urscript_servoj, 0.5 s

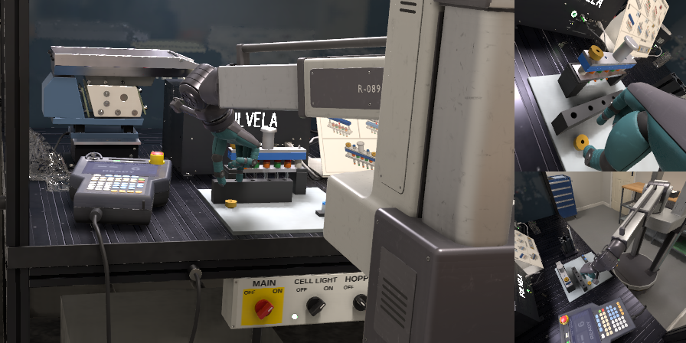R joints -23 82 207 -37 -79 89, 745 178 74, 0 0 -100, 51 -86 0, 17, tips 15 22 122, 15 73 123, 6 36 87, -9 31 78, -18 32 70. Torso joints 673. Base. Camera -930 640 509, 93 -29 -23, -28 -96 6
servoj([-0.3992, 1.4271, 0.207, -0.6505, -1.3732, 1.5489])
rq_move(208)
set_thumb([0.015, 0.022, 0.122])
set_index([0.015, 0.073, 0.123])
set_middle([0.006, 0.036, 0.087])
set_ring([-0.009, 0.031, 0.078])
set_little([-0.018, 0.032, 0.070])
set_torso([0.673])
set_base([0.000, 0.000, 0.0000])

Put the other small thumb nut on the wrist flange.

servoj([-0.4015, 1.4155, 0.210, -0.6491, -1.3832, 1.5702])
rq_move(209)
set_thumb([0.015, 0.023, 0.122])
set_little([-0.018, 0.032, 0.071])
set_base([0.000, 0.000, 0.0001])
